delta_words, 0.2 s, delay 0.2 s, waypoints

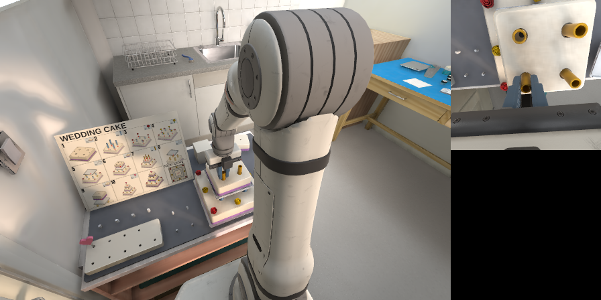R -8 549 450, 0 100 0, 92 0 38, 15. Base. Camera 744, 0 69 73, 100 0 0

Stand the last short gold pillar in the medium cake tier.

R right 1 down 1 away 1 tipaway 0 close 5 B500500500
